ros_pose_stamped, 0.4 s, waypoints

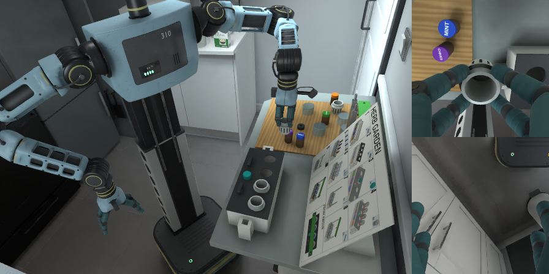R 212 -319 -5, 0 0 -100, 0 100 0, 112, tips 19 -66 131, 19 66 131, -19 66 131, -19 -66 131. L 379 289 167, 0 0 -100, 55 -83 0, 21, tips 19 18 130, 19 -19 131, -19 -18 131, -19 19 131. Base. Camera 906 -324 761, -68 38 -62, 57 81 -14
right_pose: {position: {x: 0.2120, y: -0.3188, z: -0.0052}, orientation: {x: 0.000, y: -1.000, z: 0.000, w: 0.001}}
right_gripper: {position: 0.1117}
right_thumb: {thumb_x: 0.0186, thumb_y: -0.0659, thumb_z: 0.1311}
right_index: {index_x: 0.0186, index_y: 0.0657, index_z: 0.1312}
right_middle: {middle_x: -0.0186, middle_y: 0.0657, middle_z: 0.1312}
right_ring: {ring_x: -0.0186, ring_y: -0.0657, ring_z: 0.1312}
left_pose: {position: {x: 0.3785, y: 0.2892, z: 0.1674}, orientation: {x: -0.958, y: -0.288, z: 0.002, w: 0.000}}
left_gripper: {position: 0.0209}
left_thumb: {thumb_x: 0.0195, thumb_y: 0.0184, thumb_z: 0.1303}
left_index: {index_x: 0.0186, index_y: -0.0187, index_z: 0.1312}
left_middle: {middle_x: -0.0186, middle_y: -0.0184, middle_z: 0.1311}
left_ring: {ring_x: -0.0186, ring_y: 0.0190, ring_z: 0.1312}
base: {forward: 0.0000, left: 0.0000, turn_left: 0.000}

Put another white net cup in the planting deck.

right_pose: {position: {x: 0.2120, y: -0.3200, z: -0.0057}, orientation: {x: 0.000, y: -1.000, z: 0.000, w: 0.001}}
left_pose: {position: {x: 0.4463, y: 0.1292, z: 0.1413}, orientation: {x: -0.958, y: -0.287, z: 0.000, w: -0.001}}
left_gripper: {position: 0.0060}
left_thumb: {thumb_x: 0.0189, thumb_y: 0.0098, thumb_z: 0.1273}
left_index: {index_x: 0.0186, index_y: -0.0024, index_z: 0.1250}
left_middle: {middle_x: -0.0186, middle_y: -0.0023, middle_z: 0.1249}
left_ring: {ring_x: -0.0186, ring_y: 0.0029, ring_z: 0.1248}
